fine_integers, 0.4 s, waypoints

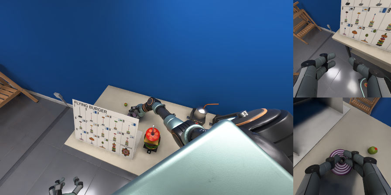R 576 -170 891, 40 57 -72, 91 -32 26, 9, tips 0 -14 144, 12 11 145, -12 15 147. L 321 240 1046, 73 0 -69, -26 -93 -27, 32, tips 0 25 146, 12 -24 147, -12 -24 147. Base. Head -30 52. Camera 117 -38 1700, 53 -31 -79, -50 -87 0
57641,-16952,89137,-21396,-16873,-10625,933,0,-1361,14427,1152,1105,14530,-1152,1460,14668,32137,23966,104603,-27052,5295,-11691,3173,0,2475,14565,1151,-2407,14654,-1152,-2407,14654,0,0,0,-5229,9072

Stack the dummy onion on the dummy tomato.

58106,-15922,94963,-21094,-17130,-10527,721,0,-1207,14422,1151,1208,14531,-1151,1162,14567,32087,23961,104628,-27042,5296,-11700,3208,0,2495,14572,1152,-2456,14653,-1152,-2456,14653,-10,-6,1,-5234,9072
